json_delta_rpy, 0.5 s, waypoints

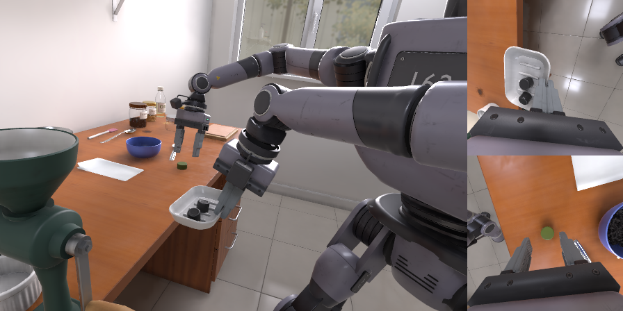R 347 -549 55, 21 19 -96, 65 -76 -1, 55. L 404 -188 77, 21 -24 -95, -62 72 -32, 3. Camera 616 165 332, -49 -80 -34, -87 49 12

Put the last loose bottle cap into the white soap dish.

{"right": {"position": {"x": 13.0, "y": 3.2, "z": -37.0}, "rotation": {"roll": -0.1, "pitch": 0.0, "yaw": -0.1}}, "left": {"position": {"x": 0.0, "y": 0.0, "z": 0.6}, "rotation": {"roll": -0.1, "pitch": -0.2, "yaw": 0.0}, "grip": 0.00}}
